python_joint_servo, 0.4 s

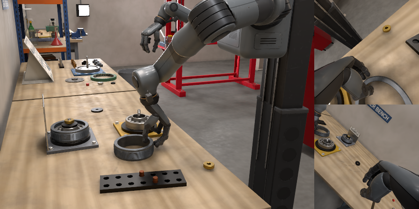R joints -35 48 45 134 79 -79 -15, 357 -467 267, 0 -1 -100, 95 33 0, 17, tips 17 30 124, 25 63 125, 6 63 125, -13 40 67. L joints 71 54 -101 114 85 -60 -97, 436 140 35, 39 7 -92, 90 17 40, 28, tips 17 -25 123, 26 -69 124, 6 -69 124, -13 -40 67. Torso joints 785. Camera 574 1158 492, -15 -94 -30, -99 15 0
right.servo_j([-0.603, 0.844, 0.794, 2.336, 1.382, -1.386, -0.260])
right.gripper.move(0.017)
right.move_thumb(0.017, 0.030, 0.124)
right.move_index(0.025, 0.063, 0.125)
right.move_middle(0.006, 0.063, 0.125)
right.move_ring(-0.013, 0.040, 0.067)
left.servo_j([1.239, 0.940, -1.768, 1.981, 1.484, -1.040, -1.695])
left.gripper.move(0.028)
left.move_thumb(0.017, -0.025, 0.123)
left.move_index(0.026, -0.069, 0.124)
left.move_middle(0.006, -0.069, 0.124)
left.move_ring(-0.013, -0.040, 0.067)
torso.move(0.785)

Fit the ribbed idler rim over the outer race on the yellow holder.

right.move_thumb(0.018, 0.030, 0.124)
left.servo_j([1.231, 0.933, -1.771, 1.973, 1.476, -1.033, -1.695])
left.move_thumb(0.017, -0.024, 0.123)
left.move_index(0.025, -0.070, 0.125)
left.move_middle(0.006, -0.069, 0.125)
left.move_ring(-0.013, -0.041, 0.067)
